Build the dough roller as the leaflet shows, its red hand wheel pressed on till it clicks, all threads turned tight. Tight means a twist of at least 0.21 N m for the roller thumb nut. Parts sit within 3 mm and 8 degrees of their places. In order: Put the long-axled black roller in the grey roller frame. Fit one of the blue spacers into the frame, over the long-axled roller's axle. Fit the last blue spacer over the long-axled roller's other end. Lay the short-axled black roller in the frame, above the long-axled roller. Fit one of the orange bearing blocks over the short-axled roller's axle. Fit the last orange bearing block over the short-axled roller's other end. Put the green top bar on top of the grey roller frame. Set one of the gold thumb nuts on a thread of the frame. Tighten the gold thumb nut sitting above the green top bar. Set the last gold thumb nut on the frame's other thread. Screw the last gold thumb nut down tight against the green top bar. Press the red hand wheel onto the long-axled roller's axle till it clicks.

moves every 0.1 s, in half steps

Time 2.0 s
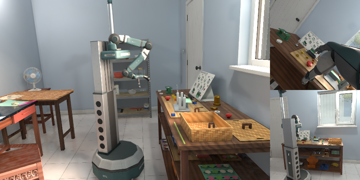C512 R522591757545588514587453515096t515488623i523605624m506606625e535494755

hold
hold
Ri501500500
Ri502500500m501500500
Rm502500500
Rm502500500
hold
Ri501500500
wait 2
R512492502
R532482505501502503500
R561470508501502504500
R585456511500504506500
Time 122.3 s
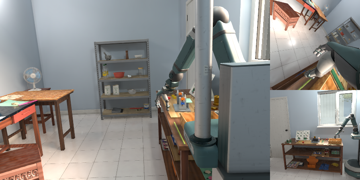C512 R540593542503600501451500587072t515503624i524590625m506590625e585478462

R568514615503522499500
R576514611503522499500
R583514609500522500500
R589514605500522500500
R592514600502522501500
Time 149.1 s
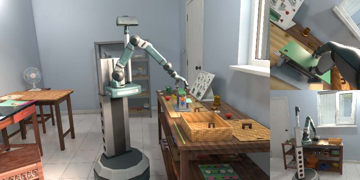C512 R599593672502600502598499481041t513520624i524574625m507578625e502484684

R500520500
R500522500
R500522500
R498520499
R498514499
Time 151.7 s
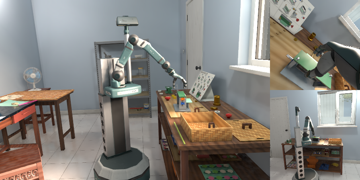C512 R596591687501600502600499492072t515503624i524591625m507590625e500482688

R472518617500474500500
R467522624500474500500
R467524626500472500500
R471526627500472500500
R472528628500472500500
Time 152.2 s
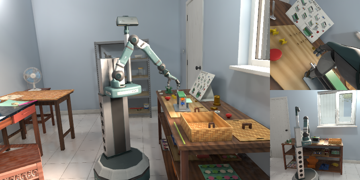C512 R589597718501600501599499517072t515503624i524591625m507590625e499482697

R476532629499472502500
R481534629499472502500
R484534630500474500500
R486534631502474501500
R484536630500474500500
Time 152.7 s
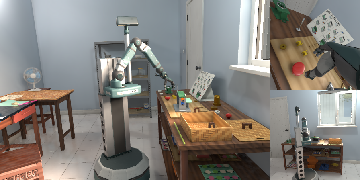C512 R584606750500600500591500541072t515503624i524591625m507590625e505487709

R483536628500476500500
R480538624500476500500
R478542619501478498500
R477546598503482499500
R480548569502488501500
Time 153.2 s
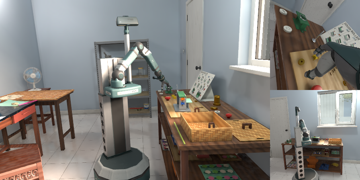C512 R579617778500600500582500558072t515503624i524591625m507590625e510497724

R488542540502494501500
R493530519
R497516508
hold
hold
R498500499
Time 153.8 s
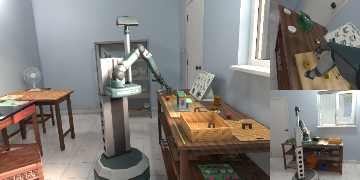C512 R578623782500600500581500559072t515503624i524591625m507590625e512502729

hold
R500500500
hold
hold
R500504500t500503500i500497500m500498500
R500508500t500513500i500487500m500488500
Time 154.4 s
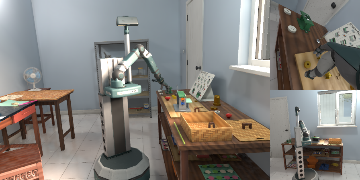C512 R578623782500600500581500559069t515505624i524589625m507589625e513502729

R500512500t500513500m500488500
R501512498t500512500i500488500m500488500
R501512498t500503500i500498500m500499500
R500514500t501513498i499494499m500494498
R500522500t500499500i500499500m500499500
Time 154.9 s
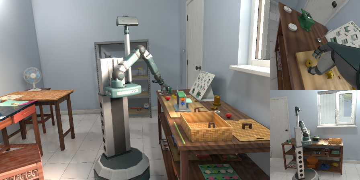C512 R578627782500600500581500559038t516522624i523575625m507576624e514504730

R500530500t501511498i499492499m500492499
R500532500t500497501i500501501m500501501
R500524500t500509499i500496500m500496500
R498514499t499495501i501503501m500502501
hold
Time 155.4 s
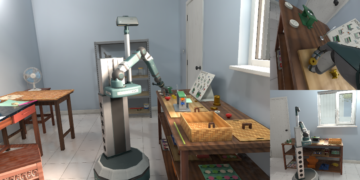C512 R578633782500600500581500559034t515524624i524573626m507573625e516508732

hold
Ri500501500
Rt500505500i500494500m500495500
hold
Ri500493500m500495500
Rt500504500i500493500m500495500
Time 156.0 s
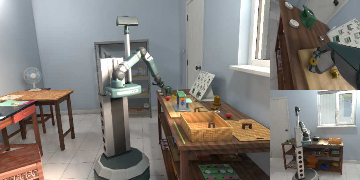C512 R578633782500600500581500559029t515525624i524568626m507569625e516508732

Rt500504500i500493500m500495500
Ri500493499m500495500
Rt500499500i500499499m500494500
Rt501504499i499496499m500499499
Rt501509498i499495499m500498499
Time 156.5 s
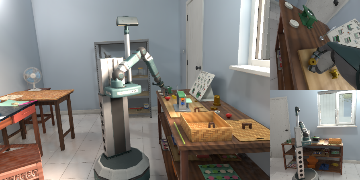C512 R578633782500600500581500559024t515524625i524563626m507564626e516508732

Rt501512497m500498498
R500498500i499494499
R500488500i499493498m499496498
R501474498t501510498
R502458494
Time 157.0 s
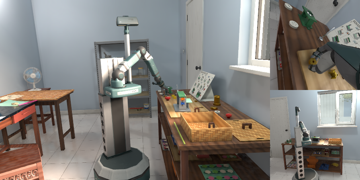C512 R578631782500600500581500559022t515527624i525563626m506565625e516507731

R506448487500502500500
R517444468500506500500t502511498
R528446444500512500500t502512498
R539452418500516500500
R546454399500520500500
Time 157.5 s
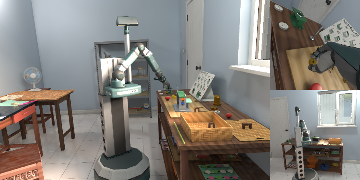C512 R584617771500600500585500552022t515527625i525563626m506564625e512498723

R545454389500522500500
R541456383499524502500
R536454379499524502500
R530454377500524500500
R526452378498524499500
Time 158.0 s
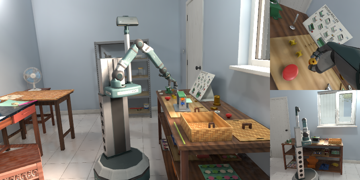C512 R594605742500600500595500533022t515527625i525563626m506564625e509490708

R520454376498524499500
R516454374498524499500
R510454374500524500500
R503456380500524500500
R500462390500522500500
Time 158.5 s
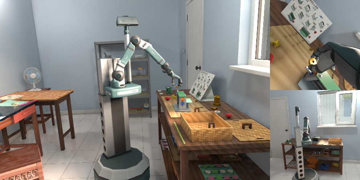C512 R597593711500600501599500511022t515527625i525563626m506564625e502483695

R497480410497516501500
R495500435497512501500
R496514463
R500520483500504500500
R500514494
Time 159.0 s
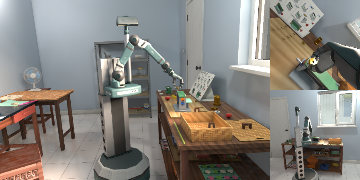C512 R596593696500600500600500501022t515527625i525563626m506564625e501483691

hold
hold
hold
Ri498492498m501497499
hold
hold
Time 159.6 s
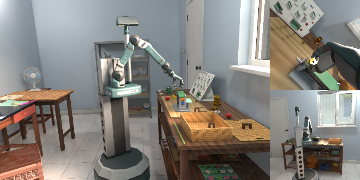C512 R597594696500600500600500501022t515527625i524563626m507565625e502483691

R500500500502502501500
R501500498503504499500
R501502498504506499500
R500502500504506499500
R500502500504506501500
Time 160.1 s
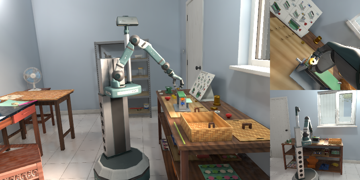C512 R597594696500600503600500497022t515527625i524563626m507565625e502483691

R500504500504506501500
R499512497504506501500
R498518499
R500518500
R500514500
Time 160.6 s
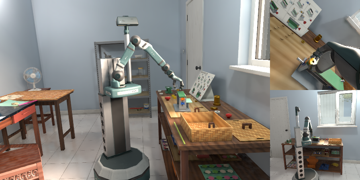C512 R597597696499600505600501494022t515527625i524563626m507565625e504484691

R500508500
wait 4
Rt501506499i499496499m500498500
Rt500499500i500499500m500499500
Rt500498500i500502500m500502500
Rt500496500i500504500m500505500
Rt500491500i500514499m500511500
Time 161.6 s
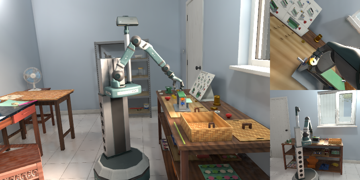C512 R597598696499600505600501494027t514524625i524565626m507566625e505485691

hold
Rt501496499i500508499
Ri500501500
Rt501501500
Rt500501500
R500494500
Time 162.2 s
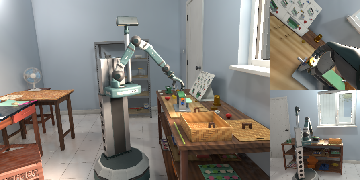C512 R597599696499600505600501494043t515518624i524576626m507576625e505485691

R500482500
R497468497
R494460494499500502500
R482464485497500508500
R463474472495498515500
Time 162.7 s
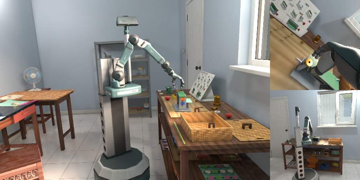C512 R595591694497600504600503494043t515518624i524576626m507576625e499482690

R455486465494498517500
R460496469495498515500
R475502481496498511500
R491500490
hold
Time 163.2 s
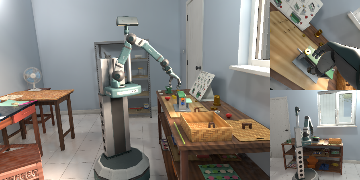C512 R586590688486599501599514495043t515518624i524576626m507576625e495479689

hold
R500500500
Rt504502501i500504500
Rt529517498i501522498m500513503
Rt549538486i502542491m499539501
Rt548557468i502555478m498559489
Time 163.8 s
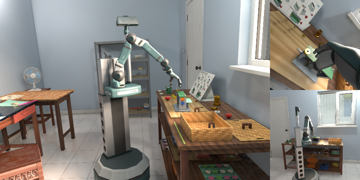C512 R586589688486599501599514495047t544533623i525598624m507592629e495479689

Rt520564456i501542477m497559476
Rt492553462i500521484m498538478
Rt485530478i500508492m499517486
Rt490510494i500502499m500503497
Rt496497506i501494506m500476516
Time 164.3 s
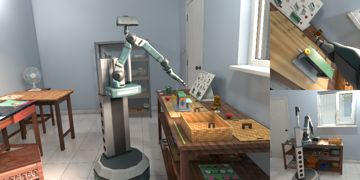C512 R586589688486599501599514495028t559602575i526640601m504651605e495479689

Rt493488514i502486512m500420516
Rt484482516i502474517m501394477
Rt476481512i502479513m501421442
Rt483488506
Rt490494502i500493503m500497474
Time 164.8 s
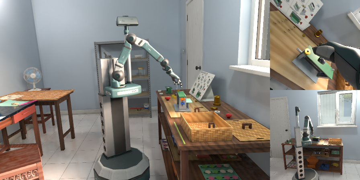C512 R586589688486599501599514495000t535581594i529613620m505540572e495479689

Rt498497500m500501493
Rt500498501m500500497
R500508500t500498500
R498520499t500499500
R498530499
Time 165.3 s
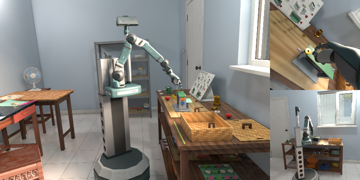C512 R586591688486599501599514495000t533578594i529610621m505540564e496480689

R498534499
R489530500t499500500
R470518502
R458508505
R459502507500498500500
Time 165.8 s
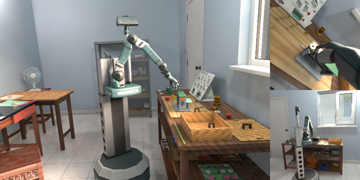C512 R581597689487599501599514495000t532578594i528610621m505540564e496480689

R469502515
R479500523500494500500i501499501
R490500530500492500500i503498501
R502500537500492500500i503499501
R518502534499492502500i504501500
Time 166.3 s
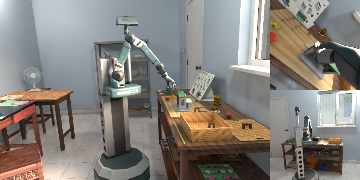C512 R576597693487599500599513499000t532578594i527607623m505540564e493479690

R528502524499494502500i504503499
R533500514i504507498
R537500502i503509497
R532500488500502500500i501508497
R523500476500506500500
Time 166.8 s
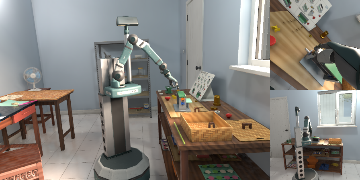C512 R584598696486599500599514501000t532578594i532610621m505540564e498481691

R510500470501508498500
R498500470500508500500i498500499
R486500474500506500500i498499500
R476500479500504500500i497498501
R468500489i497499501
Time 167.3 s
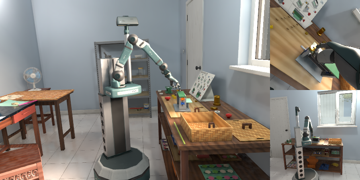C512 R583598689486599501599514496000t532578594i530615619m505540564e498481689

R466498501i498498501
R470500513500496500500i499496502
R479500523500494500500i501495502
R490500530500492500500i501494502
R501500534500492500500i503495502
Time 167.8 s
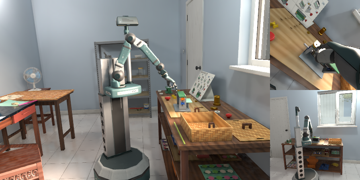C512 R576598691486599500599514498000t532578594i524609622m505540564e493479690

R516500533500492500500
R527500526499494502500i504501500
R533500516i504502499
R539500503i505508497
R535502491501502498500i503510496
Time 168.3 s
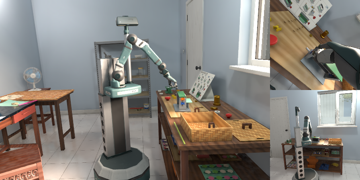C512 R582598697485599500599515502000t532578594i530601624m505540564e498481691

R525500477501506498500
R511498468500508500500i498507498
R499498466500508500500
R487500470500506500500i496502500
R474500476500506500500
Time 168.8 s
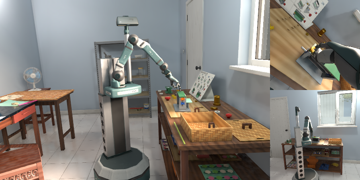C512 R584598690486599500599514497000t532578594i531615619m505540564e499481689

R469500487i497498501
R466500499
R471502511500496500500i499495502
R478500522500494500500i501495502
R490500530500492500500i502494502
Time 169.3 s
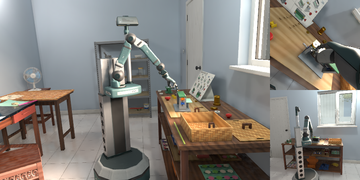C512 R577598690486599501599514496000t532578594i524614620m505540564e494479689

R502500537500492500500i505494502
R515500535500492500500i506497501
R527500526500492500500i504499500
R533500516i503502499
R537500502500500500500
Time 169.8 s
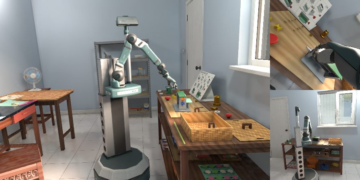C512 R580598696486599500599514502000t532578594i530601623m505540564e496480691

R533500490i500506499
R525498477500506500500i500507498
R513498469500508500500i498508498
R500500464500508500500i496507498
R486500468500508500500i495503500
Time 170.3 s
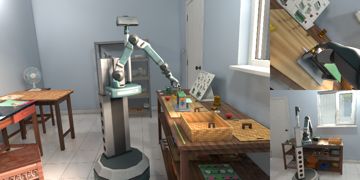C512 R585598692486599500599514498000t532578594i533614619m505540564e499482690

R474500476
R469500487i497496502
R468498500i498495502
R471500511500498500500i499494502
R478500522500494500500i501494502
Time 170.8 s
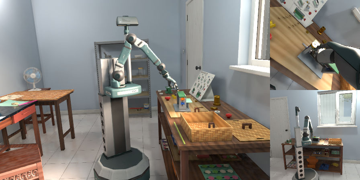C512 R578598689486599501599514496000t532578594i526613620m505540564e494479689

R490500528500492500500i501497501
R503500535500492500500i504497501
R516500533500492500500i505500500
R527500526i504502499
R535500516i504504499
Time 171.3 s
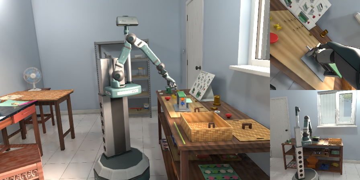C512 R578598696486599500599514501000t532578594i527602624m505540564e495480691

R539500503i503505499
R534500488500502500500i501506498
R525500477500506500500i500507498
R513498469500508500500i500507498
R499500466500508500500i499505498
